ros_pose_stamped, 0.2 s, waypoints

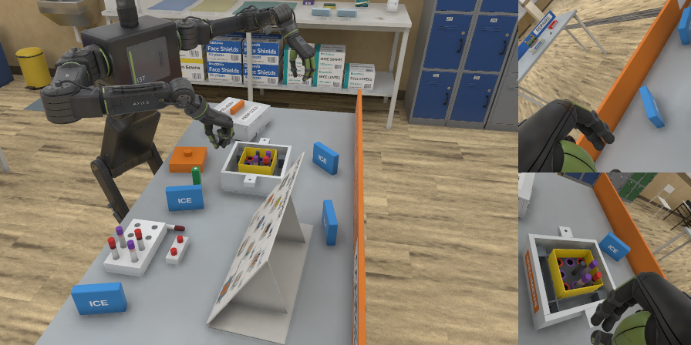R 491 -69 224, 1 -1 -100, 31 95 0, 3, tips 15 38 124, 24 55 126, 6 57 125, -10 40 62, -21 40 56. L 468 390 296, 0 0 -100, -100 0 0, 30, tips 15 -24 125, 23 -69 126, 6 -69 125, -10 -40 66, -22 -39 59. Base. Camera 1288 -823 865, -53 63 -57, 77 64 -1
right_pose: {position: {x: 0.4908, y: -0.0690, z: 0.2242}, orientation: {x: 0.158, y: 0.987, z: -0.002, w: 0.005}}
right_gripper: {position: 0.0031}
right_thumb: {thumb_x: 0.0148, thumb_y: 0.0382, thumb_z: 0.1244}
right_index: {index_x: 0.0239, index_y: 0.0553, index_z: 0.1256}
right_middle: {middle_x: 0.0063, middle_y: 0.0572, middle_z: 0.1250}
right_ring: {ring_x: -0.0099, ring_y: 0.0399, ring_z: 0.0624}
right_little: {little_x: -0.0213, little_y: 0.0396, little_z: 0.0562}
left_pose: {position: {x: 0.4677, y: 0.3896, z: 0.2956}, orientation: {x: 0.706, y: -0.708, z: -0.001, w: 0.000}}
left_gripper: {position: 0.0299}
left_thumb: {thumb_x: 0.0150, thumb_y: -0.0243, thumb_z: 0.1246}
left_index: {index_x: 0.0234, index_y: -0.0691, index_z: 0.1259}
left_middle: {middle_x: 0.0059, middle_y: -0.0692, middle_z: 0.1253}
left_ring: {ring_x: -0.0099, ring_y: -0.0400, ring_z: 0.0660}
left_little: {little_x: -0.0215, little_y: -0.0394, little_z: 0.0594}
base: {forward: 0.0000, left: 0.0000, turn_left: 0.000}

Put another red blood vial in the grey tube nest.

right_pose: {position: {x: 0.4906, y: -0.0778, z: 0.2216}, orientation: {x: 0.206, y: 0.978, z: -0.002, w: 0.007}}
right_gripper: {position: 0.0281}
right_thumb: {thumb_x: 0.0148, thumb_y: 0.0255, thumb_z: 0.1245}
right_index: {index_x: 0.0236, index_y: 0.0680, index_z: 0.1253}
right_middle: {middle_x: 0.0060, middle_y: 0.0681, middle_z: 0.1251}
right_ring: {ring_x: -0.0099, ring_y: 0.0399, ring_z: 0.0644}
right_little: {little_x: -0.0210, little_y: 0.0388, little_z: 0.0593}
left_pose: {position: {x: 0.4676, y: 0.3895, z: 0.2957}, orientation: {x: 0.706, y: -0.708, z: -0.001, w: 0.000}}
left_gripper: {position: 0.0304}
left_thumb: {thumb_x: 0.0151, thumb_y: -0.0242, thumb_z: 0.1246}
left_middle: {middle_x: 0.0058, middle_y: -0.0693, middle_z: 0.1252}
left_little: {little_x: -0.0217, little_y: -0.0394, little_z: 0.0590}
base: {forward: 0.0000, left: -0.0001, turn_left: 0.000}
